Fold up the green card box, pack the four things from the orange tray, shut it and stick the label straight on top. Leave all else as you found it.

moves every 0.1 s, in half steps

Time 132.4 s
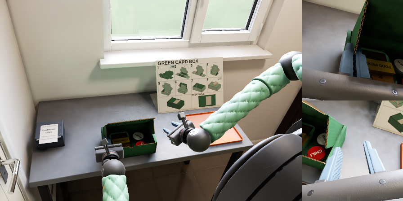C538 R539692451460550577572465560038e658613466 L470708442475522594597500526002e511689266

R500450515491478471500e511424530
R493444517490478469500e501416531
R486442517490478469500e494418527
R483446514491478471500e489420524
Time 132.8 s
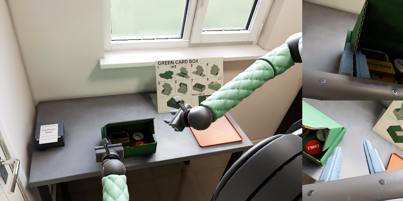C538 R537680454460564566552456573038e659596472 L470708442475522594597500526002e512690266

R480452510491478471500
R475456508492478469500
R465464503492478469500
R458472499491478471500
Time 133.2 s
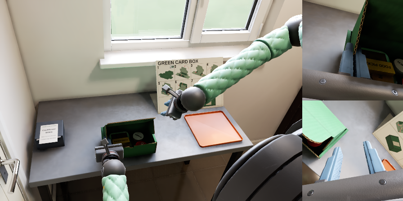C538 R532673456465574557531452582038e653581476 L470708442475522594597500526002e511690266

R451480492491478471500e427444508
R444486488491478471500e413450504
R439490486491478471500e408456500
R439494486492478469500
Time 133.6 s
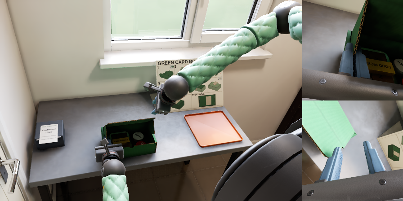C538 R518670454475585546503454589038e637570477 L470708442475522594597500526002e511690266

R437492486492478469500
R441494487491478471500
R442498483492480475500
R442506476493484479500e417496482
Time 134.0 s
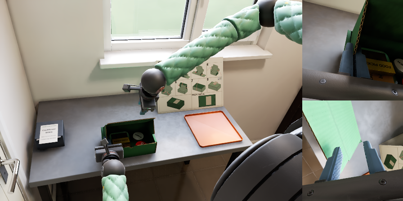C538 R505670451487592537480461590038e618564475 L470708442475522594597501526002e511689266

R449518470493490485500e420510479
R459526469496496493500
R476532472495498497500
R496536480494500500500
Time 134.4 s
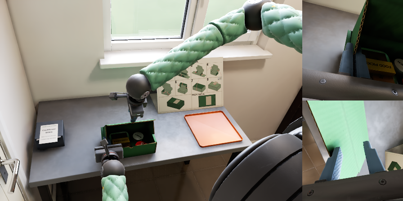C538 R497677445491594533474466590038e606567471 L469708442475521594597500526002e512689266

R503538491494500500500
R504540499
R504542505
R503542510e492528494
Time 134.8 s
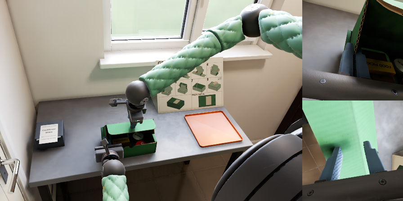C538 R497685444491595530474469591039e605573470 L469708442474522594597501526002e512689267

R502538512e492524494
R501532510e489526493
R500532513500502500500e492524494
R500532519496502499500e496528495
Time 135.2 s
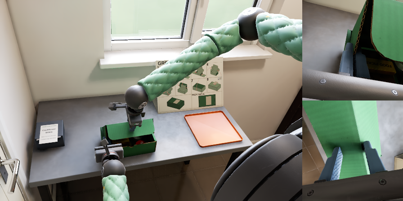C538 R496690446492595530474469591039e603576469 L469708442474522594596501527002e513690267

R498534521498500501500
R500530521509500503500
R502524514512500505500
R504514505508502504500
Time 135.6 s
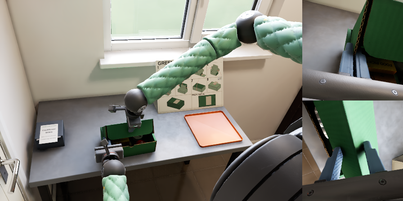C538 R495695449490593534474465590039e602579469 L469709442474522594596501527002e513690267

R506506500
R508500498
hold
hold
R506500498
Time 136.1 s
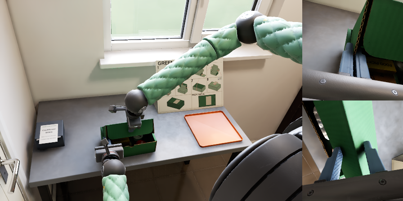C538 R495694449490593535475464590039e603579469 L469708442474523594596501527002e513690267

hold
R505498496
hold
R506500498
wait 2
L502496499502500499518
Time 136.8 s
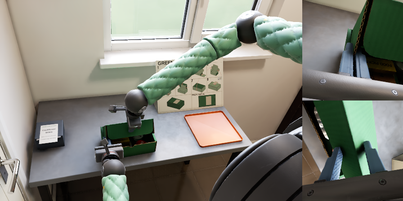C538 R495694449490593535475464590040e603579469 L469708442474523594596501526002e512690266

hold
hold
L504498499
L506494486
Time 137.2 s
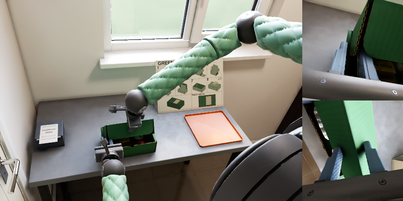C538 R495694449490593535475464590039e603579469 L469708442474522594596501526020e512690266

L511488463
R506502498502500499500 L501480451504496492500
R506506494509500501500 L478476457507492481500
R505512490516500503500 L458474467510490472500
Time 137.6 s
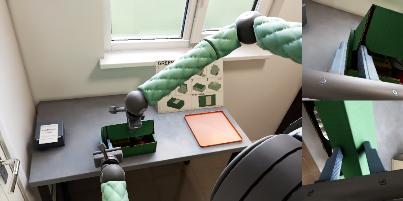C538 R495695449490593536475463589040e602579468 L469705434473521594596496528021e514689259

R507518489518500505500 L442474476511488469500
R505522490523500505500e475518487 L442478481511488469500
R507524489525500507500e467522483 L445478484511488469500
R507526489528500508500e467528481 L448478487513488469500
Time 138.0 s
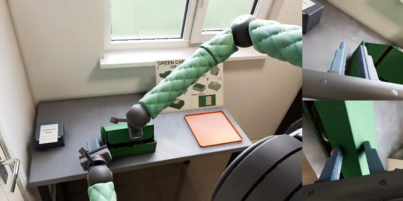C538 R496699446486585551477447582039e597582466 L455700428470520593588469535020e511688257

R507526489528500508500 L451480490513488467500
R506524492525500507500 L456482493511488469500
R506520492523500505500 L459482496511488469500
R503512497509500503500 L468486498510490472500
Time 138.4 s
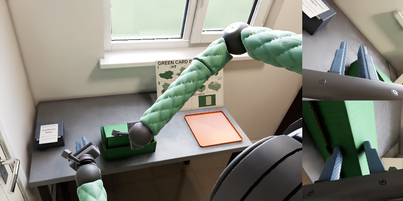C538 R497705444482573566480431570039e591589462 L445697427467519592574445538020e512689259

R504508499489500499500 L475490500508492479500
R503504501477500495500 L484492501505492484500
R503502501472500492500e518492509 L485492500506492486500
R503504497470500493500 L480490502507492481500
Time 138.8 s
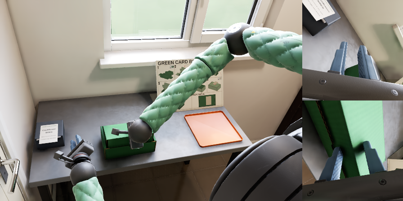C538 R497707443484581556478442578038e594588463 L440696427464520591563433539020e514690263

R506508492468500491500 L471490503509490476500
R506514486463500491500 L467490502512488471500
R505514484463500491500e518512505 L467488502511488469500
R506516486466500492500e513514502 L467488502511488469500
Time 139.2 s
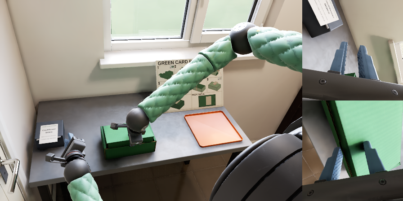C538 R498709441491594534475465590039e599589465 L433694428461520590544419538020e518691269

R505516488468500493500e508516500 L465488503513488467500
R505516490473500494500 L465486503513488467500
R505514494479500494500 L465488503511488469500
R504512499484500495500 L467490502511488469500
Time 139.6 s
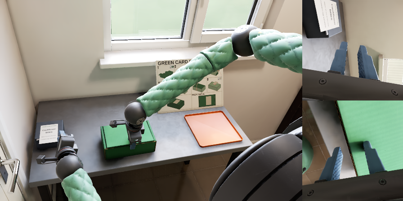C538 R498713439496599515474484595038e602591466 L425692429458522588520407532020e522692278

R504508499489500497500 L465488503511488469500
R504490501 L468488504511488469500
R506462506 L468488504511488469500
R506438525500500500500 L476490503509490476500
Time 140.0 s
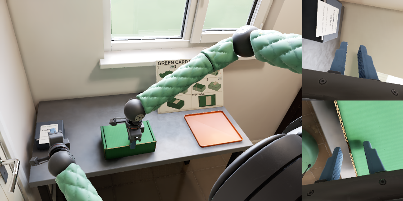C538 R498711440497599510474490596038e604591467 L417691430456525587494403525020e526693289

R506434553497500499500e515462514 L489494499
R505436576e519460515
R502438587496500499500e521470512
R502444579 L502496499500500500500
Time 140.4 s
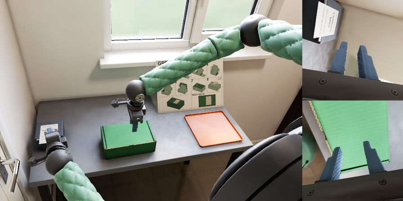C538 R499699453498600509473491596038e609581470 L415690430456525586489403523020e527693291

R502454566497500499500
R504468545
R502484520
R503496501
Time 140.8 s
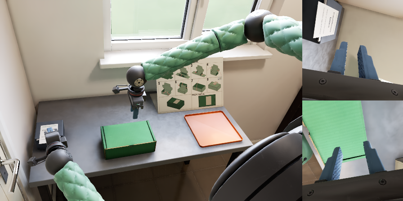C538 R499691465498600506473493596038e612578472 L415690430456525586489403523020e527693291

hold
hold
hold
hold
L504496501
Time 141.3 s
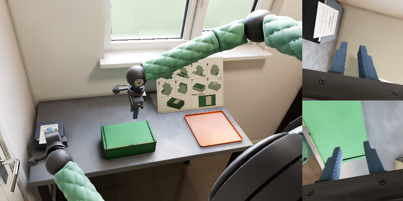C538 R499691465498600507473493596038e612578472 L415690430456525586489403523020e527693291

hold
hold
hold
L496522499500506500506
L487548500500512500500
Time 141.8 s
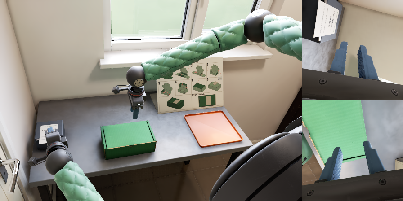C538 R499691465498600507473493596038e612578472 L415692430457525587490403523020e524692290

L480564498503516501500
L480572498503518501500
L481566500503516501500
L482558503503514501500e377458467
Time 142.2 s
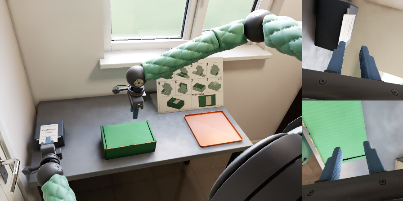C538 R499691465498600507473493596038e612578472 L411707431467523592493403522026e501687276

L485540513504510501500e422472506
L489516526507504502500e470490539
L495500537509502503500
L496494535509500503500
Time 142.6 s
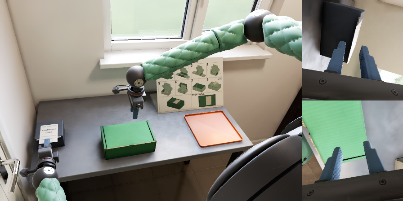C538 R499691465498600507473493596038e613578472 L407713436471518594495402518026e492684278

L497496524507500502500
L500496508
hold
hold
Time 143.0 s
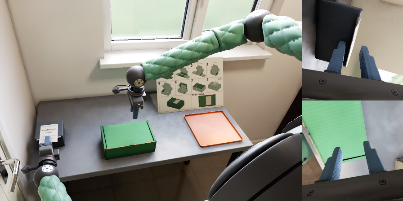C538 R499691465498600507473493596038e612578472 L407713439471515595496401515026e494685283

L502496499500500500474
hold
hold
hold
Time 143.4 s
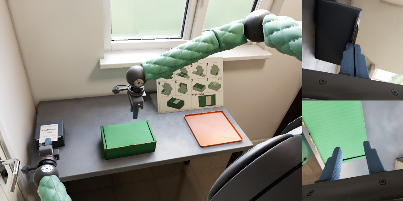C538 R499691465498600507473493596038e612578472 L407713439471515595496401514000e494685284

hold
Le482492508
Le464484499
Le456482495
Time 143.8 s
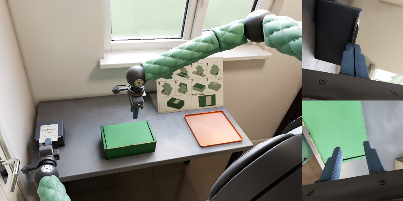C538 R499691465498600507473493596038e612578472 L407713439471515595496401514000e492684282

Le455480495
Le460482498
L502496499e462482499
L503488497e461482497
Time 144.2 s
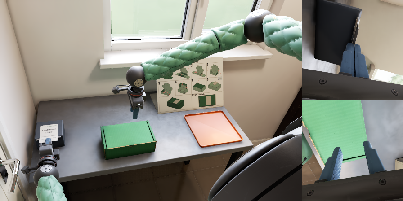C538 R499691465498600507473493596038e612578472 L407713439471514595496401514000e484680278

L503476495e457478490
L504454492e431460475
L507436489
L522430491e375410464
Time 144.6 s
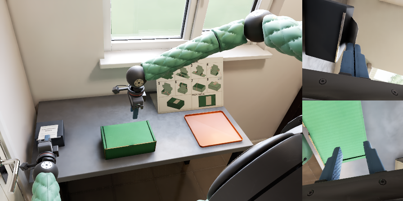C538 R499691465498600507473493596038e613578472 L407705438471515594496401514000e468671269

L544440493e387410475
L570460495e426436490
L594480500
L609492506
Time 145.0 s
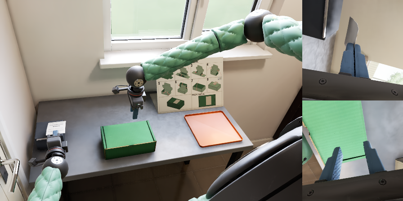C538 R499691465498600507473493596038e613578472 L420697437471515594496401515000e450655263

L616494508
L613496505
L613496505
L613496505500500500500
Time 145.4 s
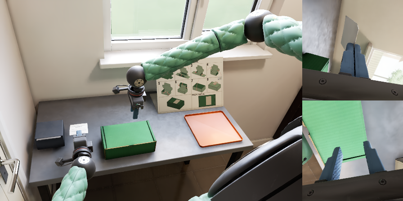C538 R499691465498600507473493596038e613578472 L441697438471515594496401515000e451657264

L609496506
L612498509
L609498512
L609498514
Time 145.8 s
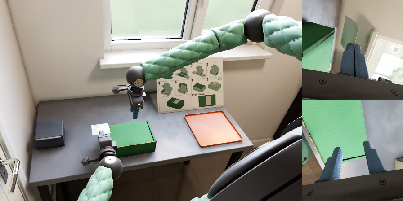C538 R499691465498600507473493596038e613578472 L465697440471515594496401515000e458663267

L608498516
L607500519e563548535
L607500519e570550535
L594506519
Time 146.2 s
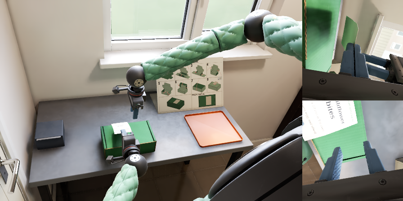C538 R499691465498600507473493596038e612578472 L491698444471515594496401515000e470672273

L571510518
L538510513
L516506505
L504500499
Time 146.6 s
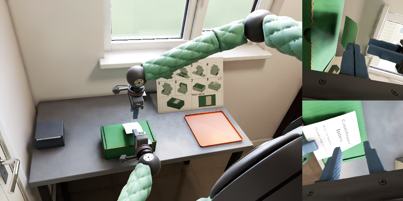C538 R499691465498600507473493596038e612578472 L500700447471515594496401515000e476676276

hold
hold
hold
R500516500498500501496 L500510500
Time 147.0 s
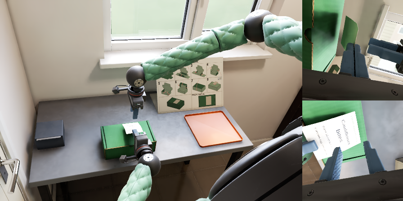C538 R499691465498600507473493596038e612578472 L501700447471515594496401515000e476676276

R494538500 L500524500
R490556501496500499500e469546482 L502526499
R486560502496500499500e460546479 L501520497
R490556501497502499500e468548479 L501518496
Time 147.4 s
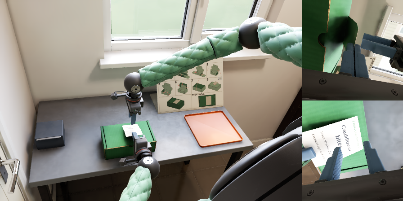C538 R496703466499600503473496596038e608585469 L500705447471515594496401515000e479678276

R493546498e475546481 L503518497
R499534498e483538485 L503516497
R502524499500500500496e488528487 L503516497
R504514499e488522489
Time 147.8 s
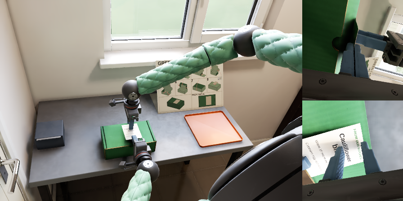C538 R495711466500600503474497597030e605592467 L500710447471515594496401515000e480678276

R504508499500500500496e489518491 L502502499
R502504499e491514492
R502504499501500502496e487514493
R500504500
